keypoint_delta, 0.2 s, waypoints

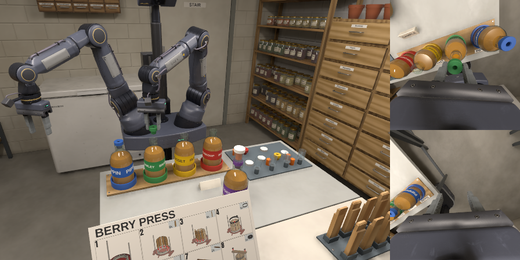R -596 416 835, 0 100 0, -99 0 16, 60. L -173 436 929, 0 100 1, -100 0 5, 36. Base. Camera 1447, 1 43 90, 100 -2 0

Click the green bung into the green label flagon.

R500500500501500500500500500 L496507498508499499489499499 B500500500
